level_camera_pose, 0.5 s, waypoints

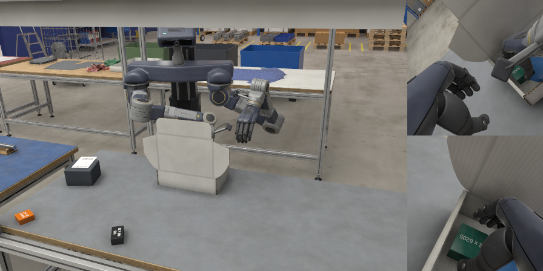R 14 736 1404, 19 96 -22, -39 -14 -91, 75, tips 15 4 125, 21 96 127, 4 92 126, -12 92 122, -27 92 108. L 150 601 1453, -5 100 -8, 52 9 85, 41, tips 16 -19 124, 21 -75 125, 4 -74 125, -12 -75 122, -27 -77 109. Base. Camera 793, -1 37 93, 100 3 0
R503684601519596478461486409075t500500500i500500500m500500500r500500500l500500500 L538650613495600492552509585041t500500500i500500500m500500500r500500500l500500500 B500500500

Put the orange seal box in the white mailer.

R489664608517596480461488409096t500486499i500509497m500512499r500513499l500512494 Lm501499500
